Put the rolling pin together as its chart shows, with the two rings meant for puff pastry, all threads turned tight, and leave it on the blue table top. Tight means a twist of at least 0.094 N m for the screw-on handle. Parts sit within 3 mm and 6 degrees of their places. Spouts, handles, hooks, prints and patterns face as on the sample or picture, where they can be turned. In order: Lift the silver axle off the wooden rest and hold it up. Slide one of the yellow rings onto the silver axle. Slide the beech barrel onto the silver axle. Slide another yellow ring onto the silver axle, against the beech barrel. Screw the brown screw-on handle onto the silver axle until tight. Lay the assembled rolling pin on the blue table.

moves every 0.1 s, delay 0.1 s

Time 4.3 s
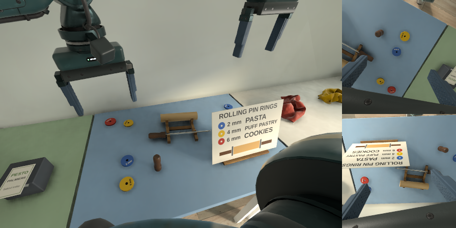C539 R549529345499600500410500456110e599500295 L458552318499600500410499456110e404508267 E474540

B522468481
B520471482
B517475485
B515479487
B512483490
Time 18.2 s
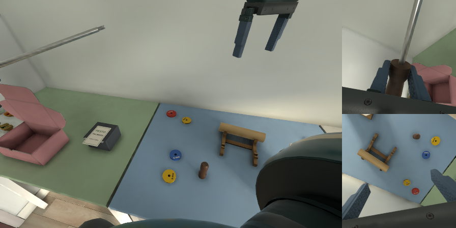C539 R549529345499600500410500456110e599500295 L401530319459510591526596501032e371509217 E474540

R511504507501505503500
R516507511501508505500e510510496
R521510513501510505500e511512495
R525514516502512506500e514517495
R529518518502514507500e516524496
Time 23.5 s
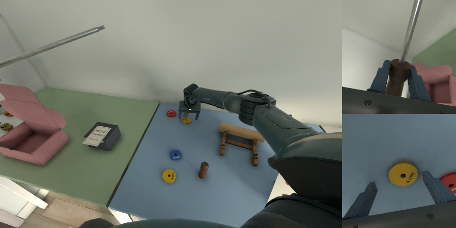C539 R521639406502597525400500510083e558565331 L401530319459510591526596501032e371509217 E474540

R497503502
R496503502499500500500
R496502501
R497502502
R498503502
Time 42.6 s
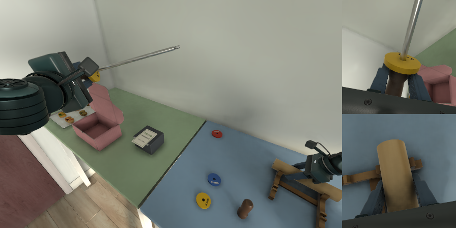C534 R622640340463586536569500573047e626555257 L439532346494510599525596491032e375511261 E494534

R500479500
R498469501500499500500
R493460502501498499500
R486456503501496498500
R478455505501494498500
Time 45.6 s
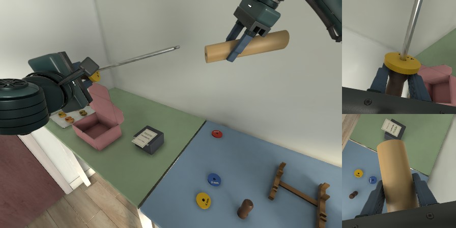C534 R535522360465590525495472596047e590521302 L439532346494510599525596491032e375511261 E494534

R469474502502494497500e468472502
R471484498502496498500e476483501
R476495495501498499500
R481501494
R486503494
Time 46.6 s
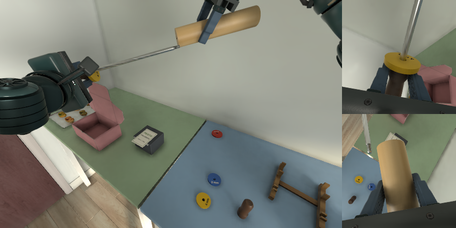C534 R514512359466591524485469594047e574510305 L439532346494510599525596491032e375511261 E494534

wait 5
R502499499
R504499497501500499500
R507500492
R508502488500500499500
R507504484
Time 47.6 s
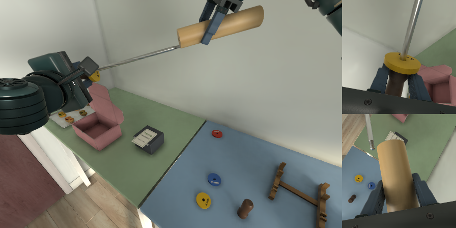C534 R516512357467591525485469594047e576510304 L439532346494510599525596491032e375511261 E494534

R504505482
R502504485500500499500
R502503490
hold
hold
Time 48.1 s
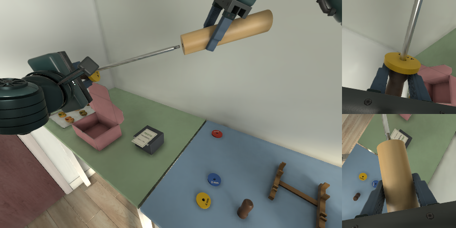C534 R518515351468591525485469594047e582513303 L439532346494510599525596491032e375511261 E494534

hold
R499499499
R497500498
R495501499
R495500499
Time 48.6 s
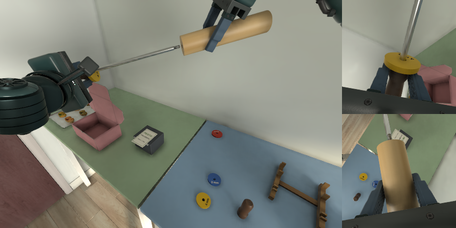C534 R517515350467591525485469594047e582513303 L439532346494510599525596491032e375511261 E494534

R495500499500500500500
R495500499
R496500499
R496500499
R495500499
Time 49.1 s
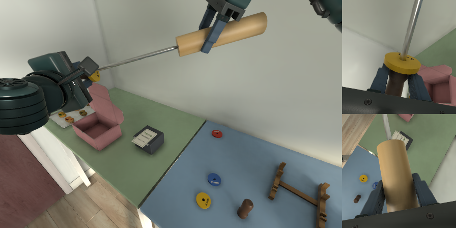C534 R515516350467591525485469594047e581513303 L439532346494510599525596491032e375511261 E494534

R495500499
R495500499
R495500499
R495500499
R496500499
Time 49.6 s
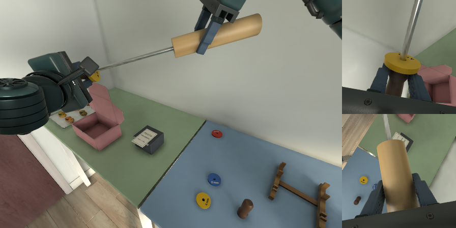C534 R512517350467591525485469594047e579513304 L439532346494510599525596491032e375511261 E494534

R496500499
R495500498
R496500498
R498499499
hold
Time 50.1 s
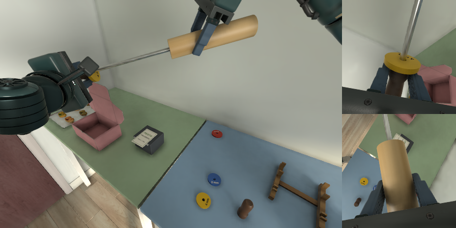C534 R510517350467591525485469594047e578513304 L439532346494510599525596491032e375511261 E494534

hold
R497500499
R492501498
R485503498
R479504498
R471506497
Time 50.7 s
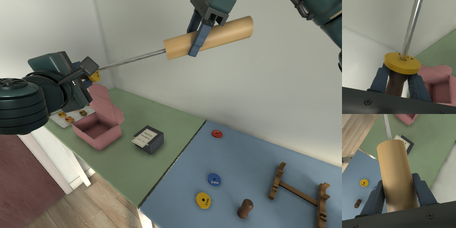C534 R506518349467591525485469594047e576513305 L439532346494510599525597491032e375511261 E494534

R466507496
R462508496
R459509496
R458510496
R458509496
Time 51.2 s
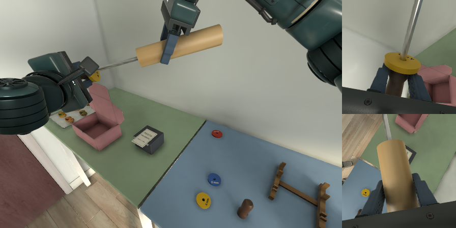C534 R488523348467591524485470594047e564512308 L439532346494510599525596491032e375511261 E494534

R461508496
R464508496
R470507496
R476505497
R483503498
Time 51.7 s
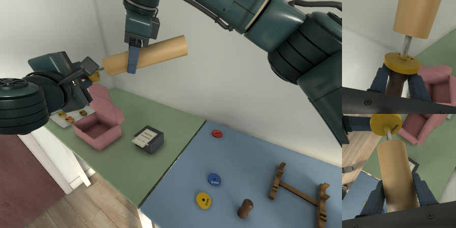C534 R467528346467591524485470594047e548512309 L439532346494511599525596491032e375511261 E494534

R489501499
R495500499
hold
hold
hold
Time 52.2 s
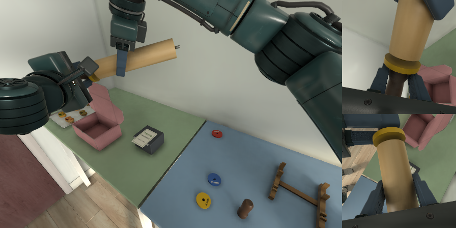C534 R462529346467591524485469594047e543512309 L439532346494510599525596491032e375511261 E494534

hold
R500499499
R498500499
R496500499
R495500499
R495500499
R495500499
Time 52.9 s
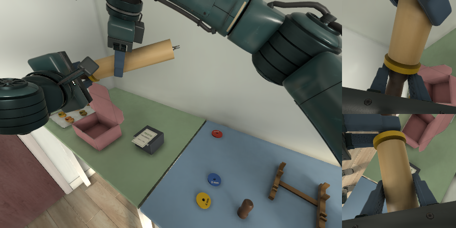C534 R460529346467591524485470594047e542512309 L439532346494510599525596491032e375511261 E494534

R495500499
R495500499
R501499499 L501499499
L502499499
hold
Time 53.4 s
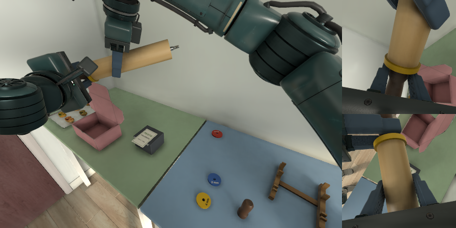C534 R459529345467591524485469594047e541512308 L439532346494510599525596491032e375511260 E494534

hold
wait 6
R500500500500500501500
R501500500500500502500
R501501499500500503500
hold
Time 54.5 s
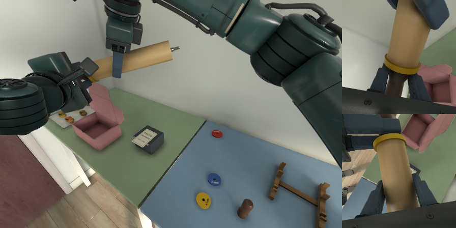C534 R459530346466591524485469594047e542512309 L439532346494511599524597491032e375511261 E494534

R500501500500500502500
R499500500
hold
hold
R500500499500500501540
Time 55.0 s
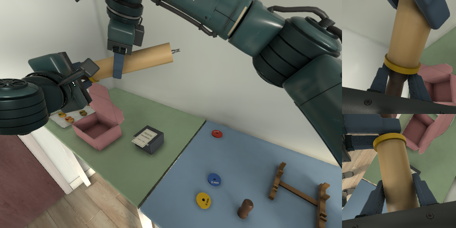C534 R459530346464590524486469594047e543513309 L439533346494511599523597491032e375511261 E494534

R500500499500500501540
R500500500500500501540
R500500500500500501532
hold
hold
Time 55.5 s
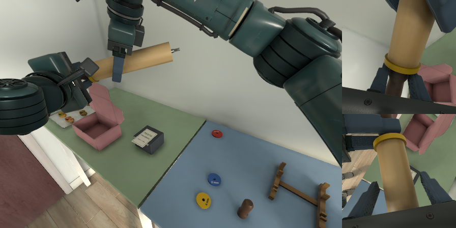C534 R459530346463590524486469594079e543513309 L439533346494511599524597491032e375511261 E494534

hold
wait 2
R501494498
R502487495
R505478490
R510472485499500499495
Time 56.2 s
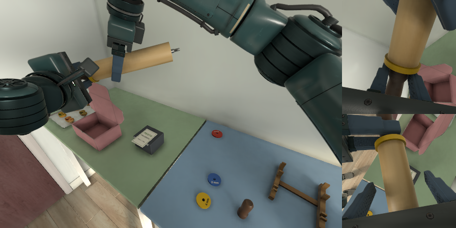C534 R460528345463590524486469594088e543512309 L439533346494511599524597491032e375511261 E494534

R521473481499501498500
R530478477498501498500
R537489475497501497500
R541498474497501496500
R543508474497501495500
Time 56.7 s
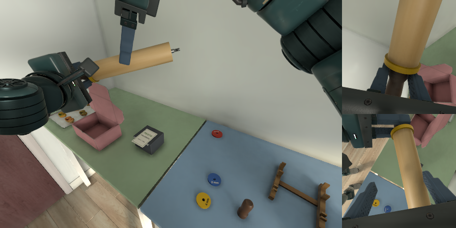C534 R472516334466591522486472595083e552506306 L439532346494511599524597491032e375511261 E494534

R543516474496501495500e542501495
R540526477495502495500e542504494
R536534480495502495500
R530543484495501494500
R524547488496501495500
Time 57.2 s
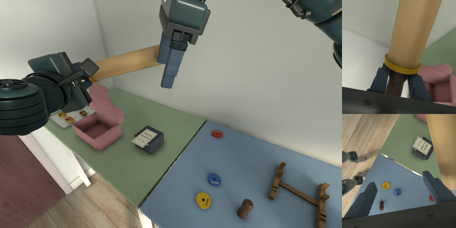C534 R493527322475595517487479597083e573509305 L439533346494511599524597491032e375511261 E494534

R519550492497501495500
R516551494497501496500
R513550495496501496500
R511549497497501496500
R510550499498501497500e511521500
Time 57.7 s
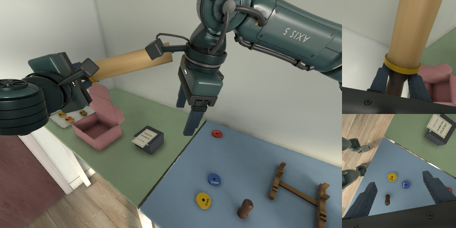C534 R503553318483598511487486598083e584522306 L439533346494511599524597491032e375511261 E494534

R509552499498501497500e510522500
R509553499497501497500e507524501
R509553500497501497500e507529501
R511553500498501497500e506532500
R512553499498501497500e508529498
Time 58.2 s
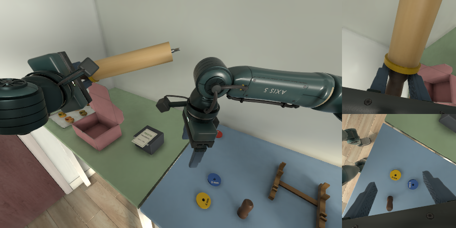C534 R508581317489599507489492599083e589535306 L439532346494511599524597491032e375511261 E494534

R513553499498501497500
R515553498498501497500
R517550497498500497500
R521548496498500498500
R524546495498501498500
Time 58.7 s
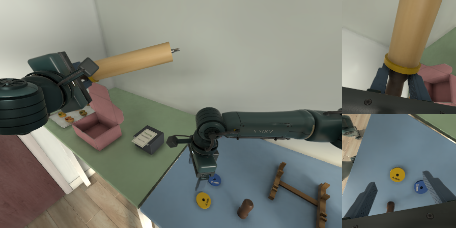C534 R516609317495600503490496599083e593550304 L439532346494511599524597491032e375511261 E494534

R525544494499501497500
R521540495499501498500
R515536496499501499500e506510493
R509531497e500509497
R504527498
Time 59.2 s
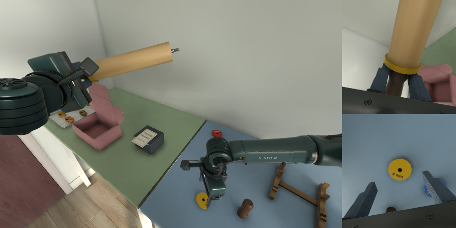C534 R527632314498600500491500600083e599559298 L439532346494511599524597491032e375511261 E494534

R501520500
R501512500
R500505500
hold
hold
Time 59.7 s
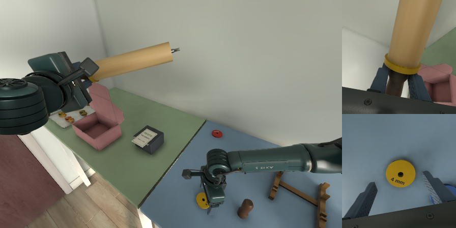C534 R528642314498600500491500600083e598562297 L439532346494511599524597491032e375511261 E494534

hold
R500500500500500499500
R499501501
R497502501500499499500
R497503501
R498503502
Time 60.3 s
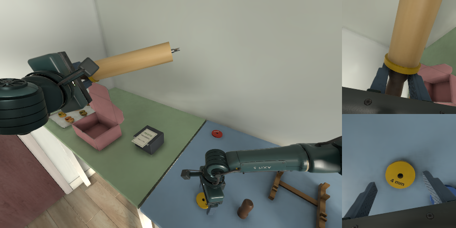C534 R528642314500600500491500600083e597563298 L439532346494511599524597491032e375511261 E494534

R498503502500500499500
R498503501
R499504500
R499505500
R500505500
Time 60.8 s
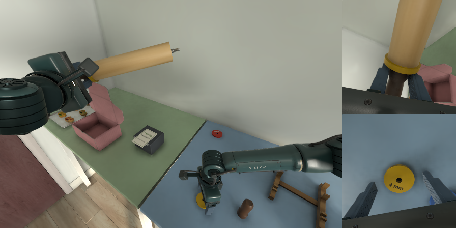C534 R527644315501600500491500600083e595564299 L439532346494511599524597491032e375511261 E494534

R500505500
R500505500
R500505499
R501505499
R500500500 L500500500500500499500
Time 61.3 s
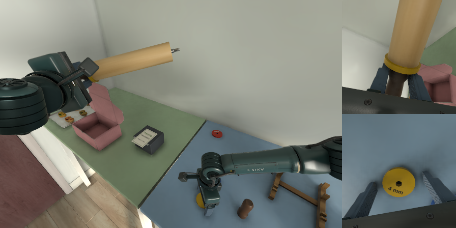C534 R526647315501600500491500600083e594565299 L439532346494511599524597491032e375511261 E494534

L500500500
R500500500
L500498499501500498500
hold
hold
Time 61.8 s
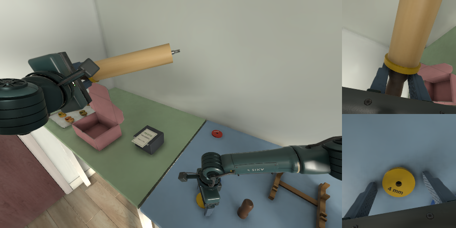C534 R526647315501600500490500600083e594565299 L439533346494511599522597491032e375511261 E494534

R501500499 L500498500501500497500
R501500499500500500460 L501498500501500496500
R500500499500500500460
R500500499500500500460 L500498499500500497500
R500499499500500500460
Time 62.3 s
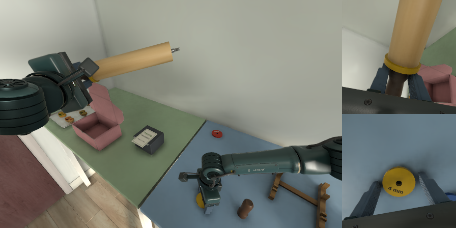C534 R526647315501600500491500600065e595565299 L439533346494511599524597491032e375511261 E494534

R500499500500500500460
R500500500500500500460
R500500500500500500490
R500500500500500500490
R500500500500500500490
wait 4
R500496500
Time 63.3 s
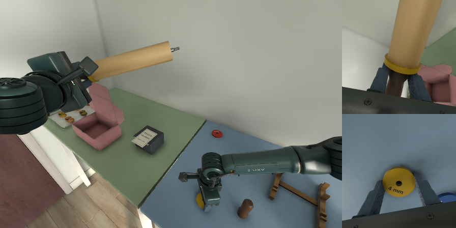C534 R527647315501600500491500600053e595565299 L439532346494511599524597491032e375511260 E494534

R500491500
R499481501500500502500
R499471503499500504500
R497460507499500507500
R496453510499500511500
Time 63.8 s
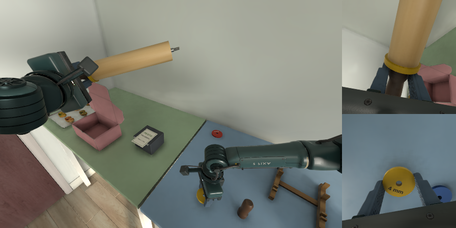C534 R526637316497600499491500600053e597562298 L439532346494511599524597491032e375511260 E494534

R495448512498500514500
R494446514498500516500
R494446515498500517500
R494446515498500517500e513484489
R494446515498500517500e510485491
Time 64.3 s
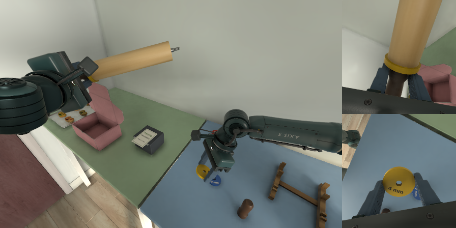C534 R523609323469595497490500600053e607552292 L439532346494511599524597491032e375511260 E494534

R494445516499500518500
R494445515499500518500
R494445515498501517500
R494444515498501517500
R494444515498500517500
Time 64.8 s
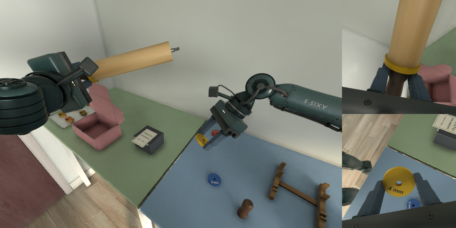C534 R520579332441580495491500600053e611547288 L439533346494511599524597491032e375511261 E494534

R495444515498500517500
R495444515498500518500e497492505
R495444515499500518500
R495443515499500517500
R495443516498500517500
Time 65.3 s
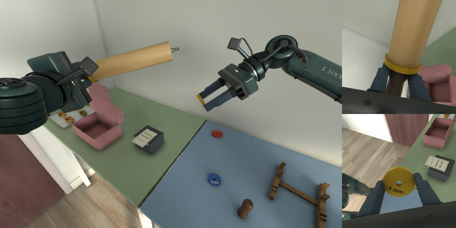C534 R518548340418557493491500600053e609543290 L439532346494511599524597491032e375511260 E494534

R495444516498501517500
R495445515498501517500
R494448513499500516500
R490459510499500513500
R485472507499501510500
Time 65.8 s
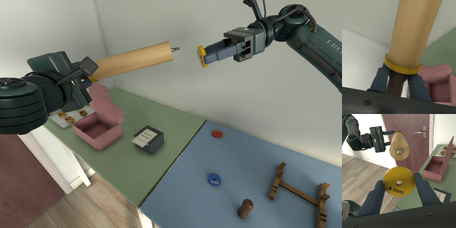C534 R515519347405531491490500600053e603541297 L439532346494511599524597491032e375511260 E494534

R481487503
R481497500500500502500
R485501498
R490502499500500501500e499499500
hold
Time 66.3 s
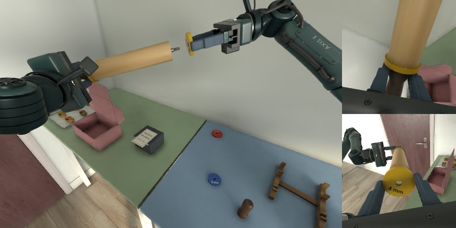C534 R506514348403524491491500600053e597540301 L439532346494511599524597491032e375511260 E494534

R499500499
hold
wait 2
R499501500
R498502500
R497503500
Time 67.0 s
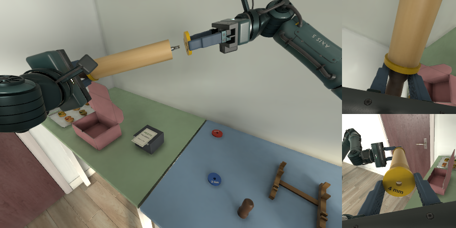C534 R505514348403523491491500600053e597539301 L439532346494511599524597491032e375511260 E494534

R497503499
R496502499
R495501499
R495501499
R495501499
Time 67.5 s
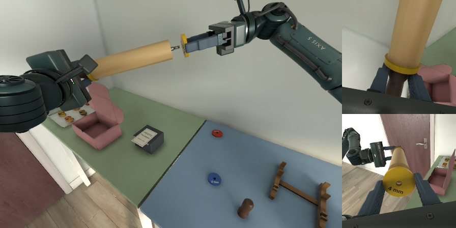C534 R503515348403523491491500600053e597540301 L439532346494511599524597491032e375511260 E494534

R495501499
R495500499
R495500499
R495500499
R495501499
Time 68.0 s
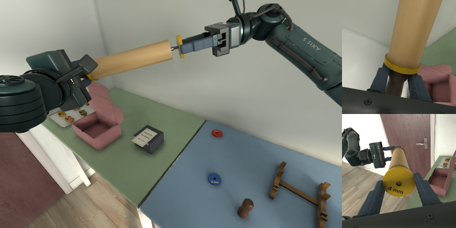C534 R500516348403523491491500600053e596540302 L439532346494511599524597491032e375511260 E494534

R495501499
R495501499
R495501499
R495501499
R495501499
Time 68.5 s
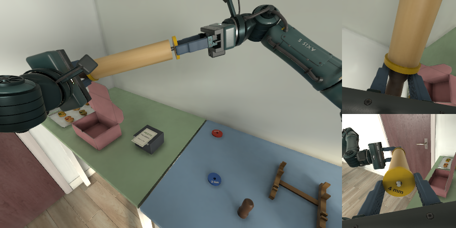C534 R498517348403523491491500600053e594540303 L439532346494511599524597491032e375511260 E494534

R494501499
R494501499
R495501499
R495501499
R501500499 L501499499500500499500
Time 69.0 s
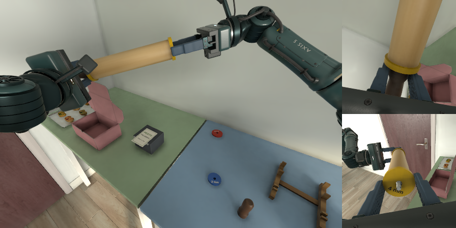C534 R495517348403523491491500600053e593540304 L438532346494511599524597491032e375511260 E494534

hold
hold
L500499500
hold
hold
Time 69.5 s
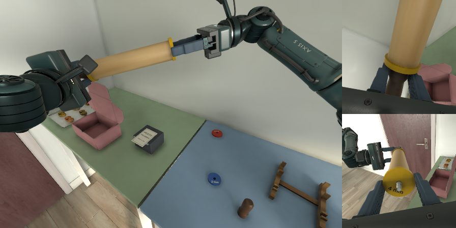C534 R495517348403523491491500600053e593540304 L438532346494511599524597490032e375511260 E494534

L500498499501500497500
hold
L500498500501500497500
hold
hold
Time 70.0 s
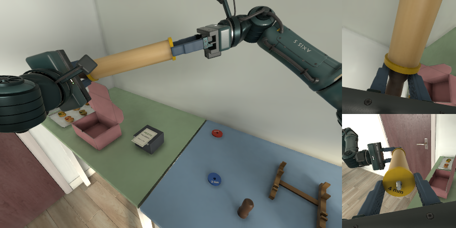C534 R495517348403523491491500600053e593540304 L438532346494511599525596491032e375511260 E494534

L500498499
R500500499500500500530
hold
hold
hold
hold
